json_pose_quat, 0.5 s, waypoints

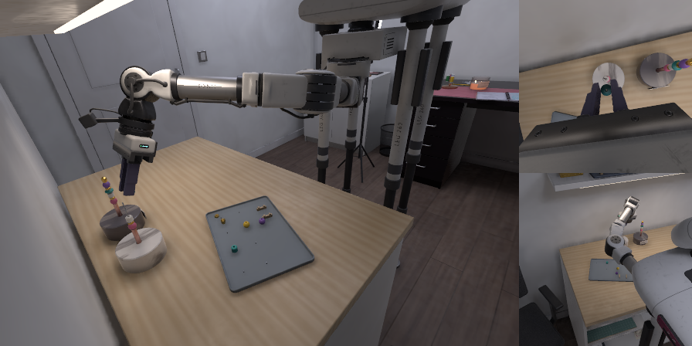R 949 -145 190, 45 -1 -89, -3 -100 -1, 20. Base. Camera 1066 414 458, -60 -64 -48, -69 71 -9
{"arm": {"position": [0.949, -0.145, 0.190], "rotation": [0.000, 0.973, -0.016, 0.229], "gripper": 0.020}, "base": [0.000, 0.000, 0.000]}

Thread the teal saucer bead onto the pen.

{"arm": {"position": [0.948, -0.143, 0.189], "gripper": 0.000}}
